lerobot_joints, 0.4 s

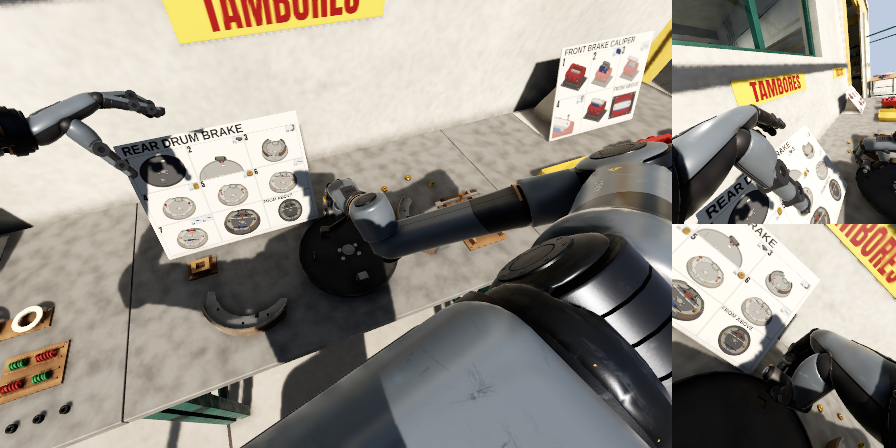R joints 19 80 -65 123 -13 -56 107, 510 -280 107, 29 -5 -96, 93 -20 30, 20, tips 17 27 123, 25 64 124, 6 63 124, -14 43 56. L joints 53 48 -33 90 110 -53 -13, 639 35 360, -12 -62 -78, -60 67 -44, 96, tips 17 13 122, 29 -106 123, 6 -107 125, -18 -107 121. Torso joints 767. Camera 113 -39 672, 51 -31 -81, -52 -85 0
{"right_j1.pos": 19.3, "right_j2.pos": 79.6, "right_j3.pos": -65.2, "right_j4.pos": 123.3, "right_j5.pos": -12.8, "right_j6.pos": -56.3, "right_j7.pos": 107.0, "right_grip.pos": 21, "right_thumb_x.pos": 16.8, "right_thumb_y.pos": 27.1, "right_thumb_z.pos": 123.2, "right_index_x.pos": 25.0, "right_index_y.pos": 63.6, "right_index_z.pos": 124.3, "right_middle_x.pos": 5.6, "right_middle_y.pos": 63.5, "right_middle_z.pos": 124.2, "right_ring_x.pos": -13.5, "right_ring_y.pos": 42.6, "right_ring_z.pos": 56.0, "left_j1.pos": 53.1, "left_j2.pos": 48.5, "left_j3.pos": -33.2, "left_j4.pos": 90.3, "left_j5.pos": 110.5, "left_j6.pos": -52.8, "left_j7.pos": -12.7, "left_grip.pos": 100, "left_thumb_x.pos": 16.9, "left_thumb_y.pos": 12.7, "left_thumb_z.pos": 121.9, "left_index_x.pos": 29.1, "left_index_y.pos": -106.0, "left_index_z.pos": 123.5, "left_middle_x.pos": 5.6, "left_middle_y.pos": -106.9, "left_middle_z.pos": 124.6, "left_ring_x.pos": -18.0, "left_ring_y.pos": -107.0, "left_ring_z.pos": 121.0, "t1.pos": 766.6}

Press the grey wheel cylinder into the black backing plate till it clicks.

{"right_j1.pos": 18.0, "right_j2.pos": 76.8, "right_j3.pos": -65.9, "right_j4.pos": 119.8, "right_j5.pos": -15.8, "right_j6.pos": -55.3, "right_j7.pos": 108.1, "right_grip.pos": 5, "right_thumb_x.pos": 19.0, "right_thumb_y.pos": 48.5, "right_thumb_z.pos": 116.1, "right_index_x.pos": 24.2, "right_index_y.pos": 52.9, "right_index_z.pos": 120.5, "right_middle_x.pos": 5.6, "right_middle_y.pos": 52.9, "right_middle_z.pos": 119.3, "right_ring_x.pos": -13.4, "right_ring_y.pos": 42.6, "right_ring_z.pos": 56.0, "left_j1.pos": 53.0, "left_j2.pos": 48.5, "left_j3.pos": -33.2, "left_j4.pos": 90.4, "left_j5.pos": 110.5, "left_j6.pos": -52.7, "left_j7.pos": -12.7, "left_grip.pos": 100, "left_thumb_x.pos": 16.8, "left_thumb_y.pos": 12.6, "left_thumb_z.pos": 122.0, "left_index_x.pos": 29.1, "left_index_y.pos": -105.9, "left_index_z.pos": 123.5, "left_middle_x.pos": 5.6, "left_middle_y.pos": -106.9, "left_middle_z.pos": 124.6, "left_ring_x.pos": -18.0, "left_ring_y.pos": -107.0, "left_ring_z.pos": 121.0, "t1.pos": 766.7}
